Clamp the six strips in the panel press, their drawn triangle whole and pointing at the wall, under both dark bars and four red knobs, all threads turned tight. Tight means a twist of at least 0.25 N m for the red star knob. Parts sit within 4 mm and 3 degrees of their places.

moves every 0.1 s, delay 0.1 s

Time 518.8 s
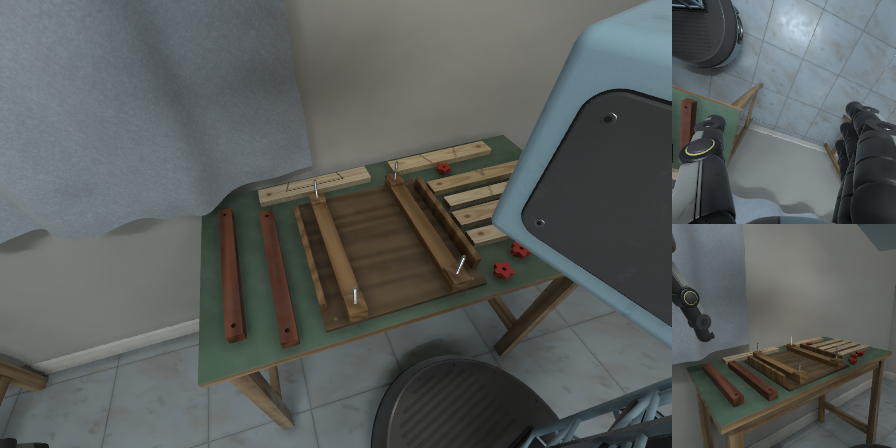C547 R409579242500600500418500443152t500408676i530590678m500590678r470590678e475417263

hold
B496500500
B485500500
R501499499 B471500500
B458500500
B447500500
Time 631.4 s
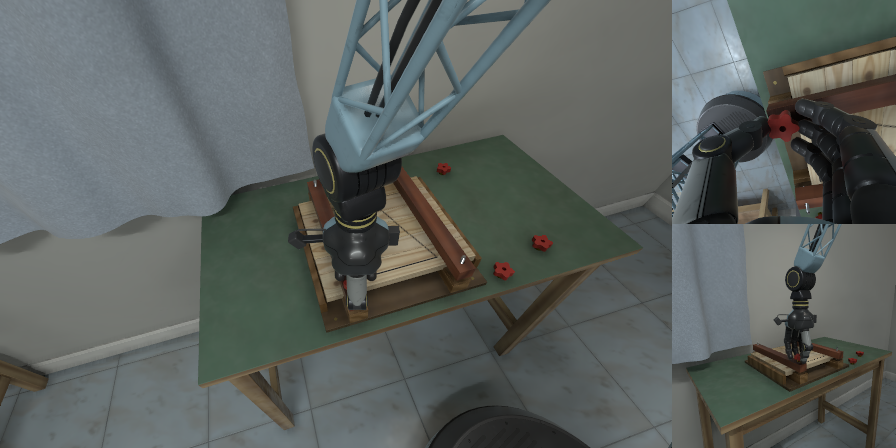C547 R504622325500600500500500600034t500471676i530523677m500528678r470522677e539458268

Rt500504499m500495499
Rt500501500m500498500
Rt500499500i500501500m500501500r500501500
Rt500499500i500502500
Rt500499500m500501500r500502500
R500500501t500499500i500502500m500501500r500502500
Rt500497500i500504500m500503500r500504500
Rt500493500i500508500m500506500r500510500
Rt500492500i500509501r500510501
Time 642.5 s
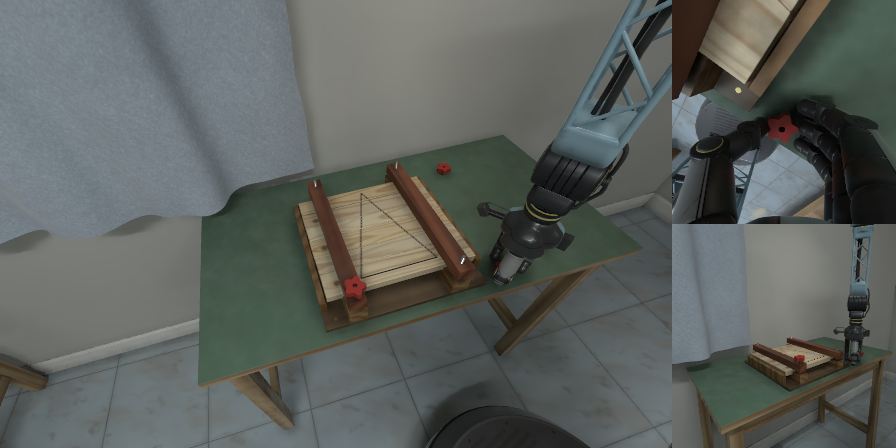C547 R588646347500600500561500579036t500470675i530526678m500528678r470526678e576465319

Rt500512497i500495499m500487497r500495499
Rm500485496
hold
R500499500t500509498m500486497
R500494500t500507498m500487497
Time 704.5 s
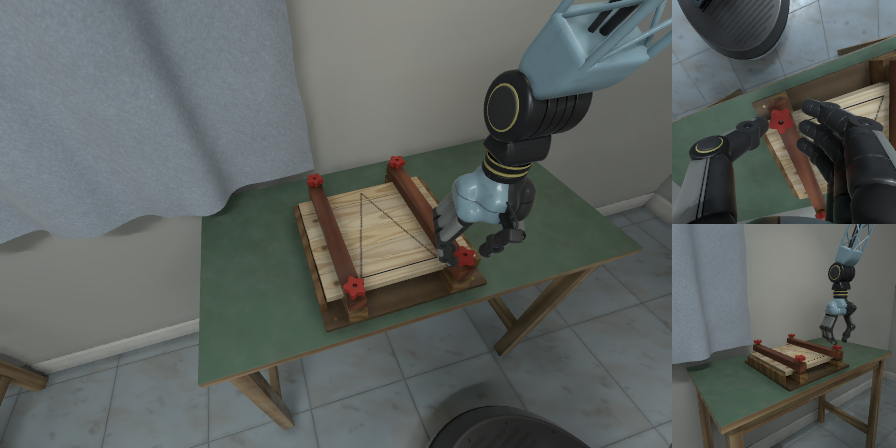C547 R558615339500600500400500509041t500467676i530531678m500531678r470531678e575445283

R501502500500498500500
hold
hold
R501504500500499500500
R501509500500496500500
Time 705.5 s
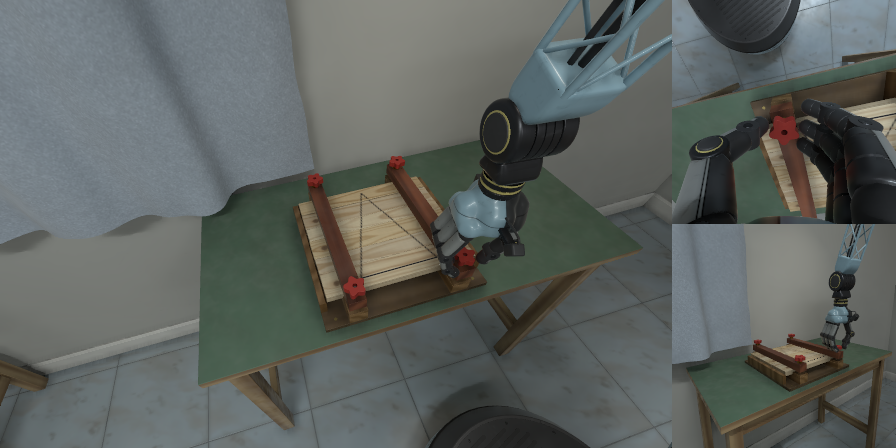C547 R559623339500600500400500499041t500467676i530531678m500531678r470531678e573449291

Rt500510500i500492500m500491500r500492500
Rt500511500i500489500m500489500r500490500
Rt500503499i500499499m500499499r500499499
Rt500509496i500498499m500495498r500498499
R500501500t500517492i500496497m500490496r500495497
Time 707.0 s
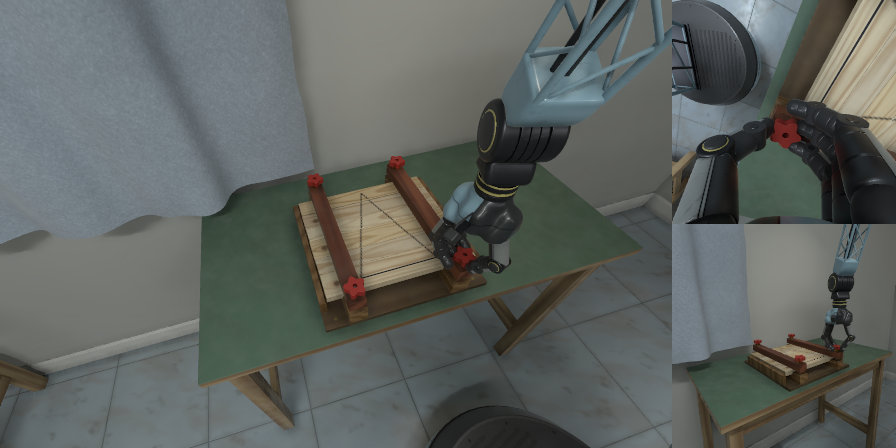C547 R557624339500600499446501584026t500477675i530512674m500526678r470516675e562452287

R499500507500552500500
R500500507500551500500
R501500506500547500500
R501500506501540500500
R501500505500525500500
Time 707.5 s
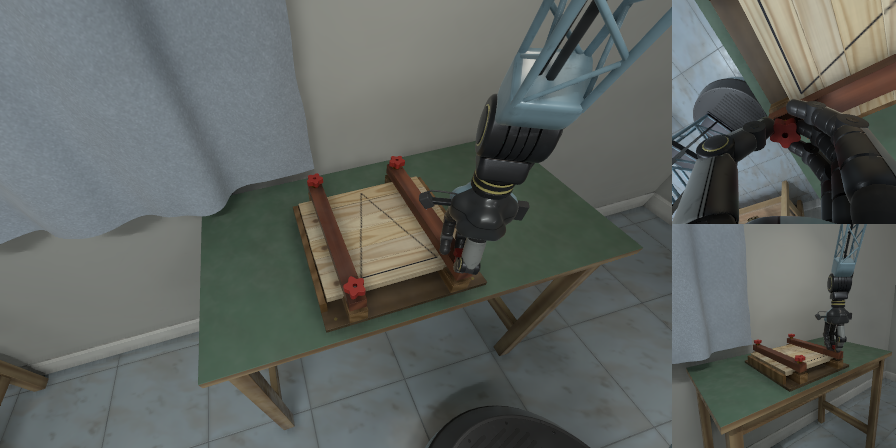C547 R557624341500600499530501595026t500477675i530512674m500526678r470516676e550456282

R502500504500511499500
hold
hold
Rt500516494m500487496r500495498
Rt500506498m500496499r500498499
Rt500499500m500501500r500501500
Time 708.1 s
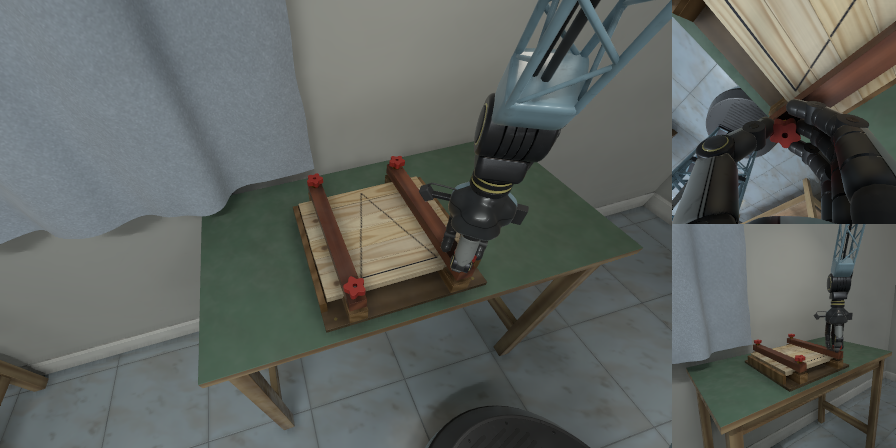C547 R557624341500600499542500591027t500476675i530512674m500526678r470517676e547457280

Ri500501500
R501500502i500502500m500502500r500502500
Rt500501499r500502500
Rt500499499i500504500m500503500r500504500
Rt500496500i500510502m500506500r500508501
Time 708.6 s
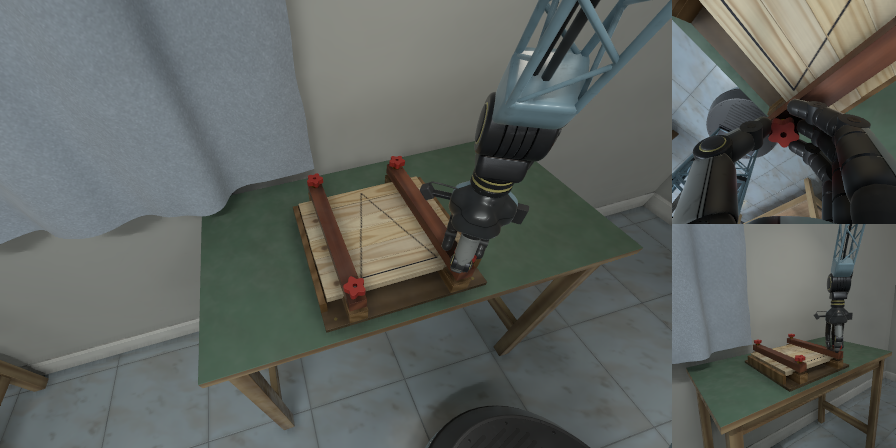C547 R557624342500600499544500590033t500472676i530513674m500528678r470518676e546457280

Rt500496500i500512503m500505500r500509502
Rt500496500i500512503m500502500r500507502
Ri500508502m500498499r500505501
R500495500t500500501m500497500
R500489500t500501500i500503501m500497500e502495490
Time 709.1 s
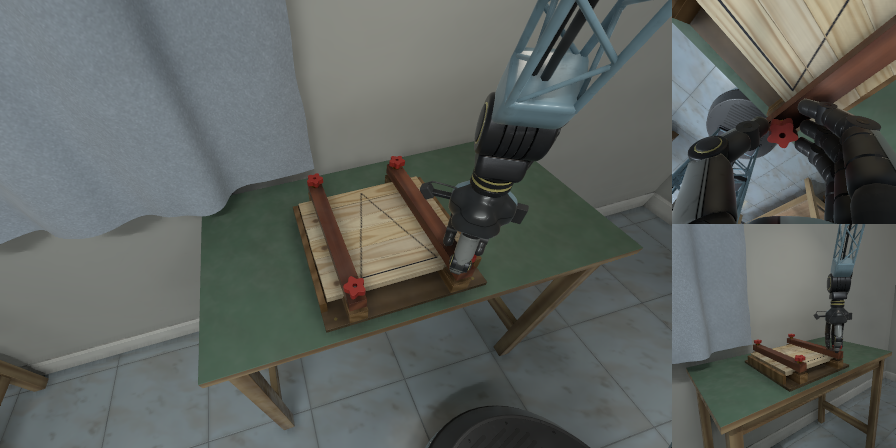C547 R557624342500600500544500590041t500467675i530527677m500532678r470528678e546457280

R500480500e505491483
R500471501t500498500i500504501m500502500r500503501e509487477
R500462502t500494500i500507500m500506500r500506500e514484472
R499457503500500500500t500491500i500509500m500509500r500509500e517483470
R498456504t500491500i500509500m500509500r500509500e519484471
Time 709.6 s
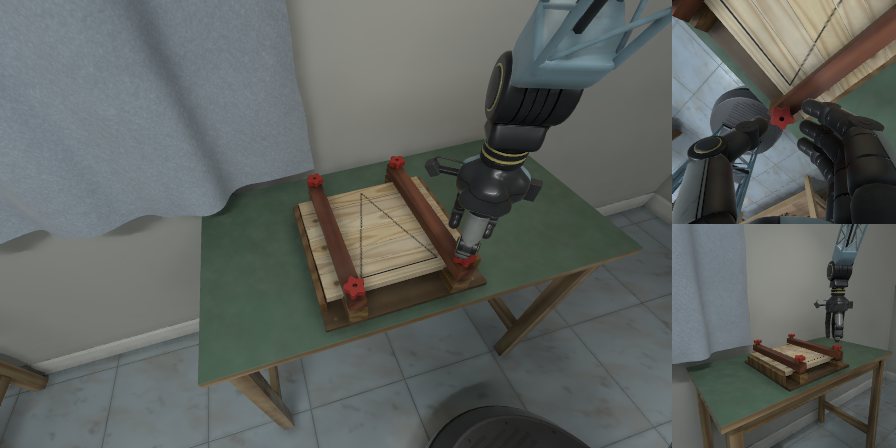C547 R557609343500600500544500590045t500465676i530533678m500533678r470533678e551452271

R499458505e519486475
R499468504e515490482
R499479503e509494490
R500490501e503498496
hold
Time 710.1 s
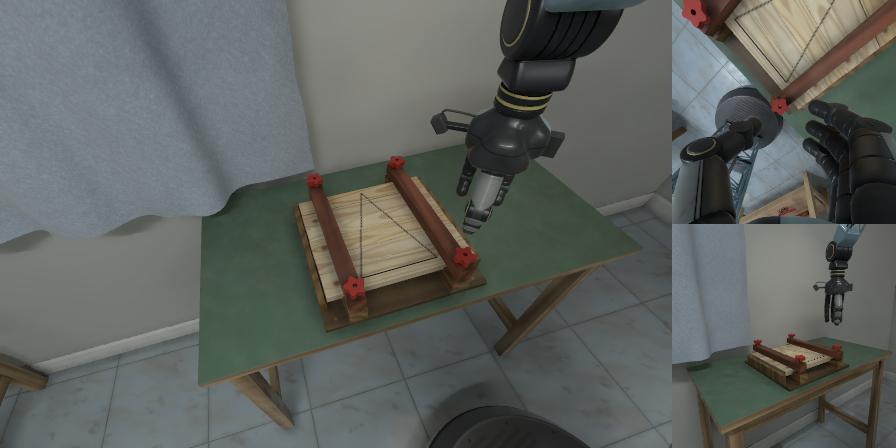C547 R556592345500600500544500590059t500458676i530540678m500540678r470540678e561445260

hold
hold
hold
hold
hold
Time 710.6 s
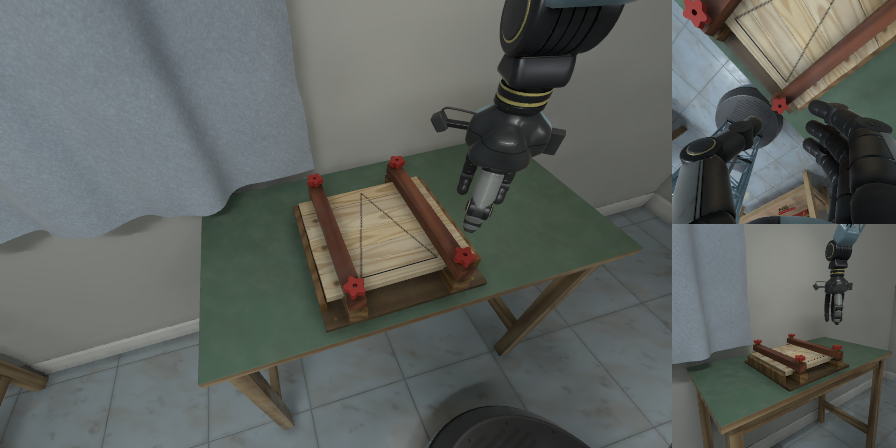C547 R556592345500600500544500590059t500458676i530540678m500541678r470540678e561445259

hold
hold
hold
hold
hold
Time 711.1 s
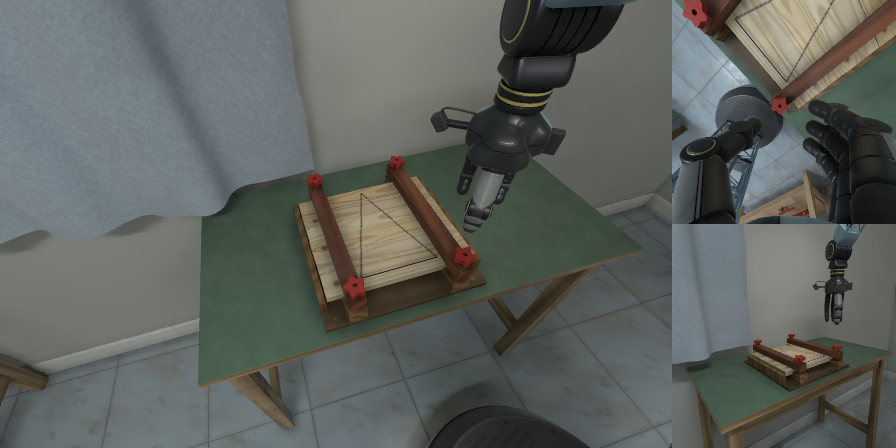C547 R556592345500600500544500590059t500458676i530540678m500541678r470540678e561445259

done
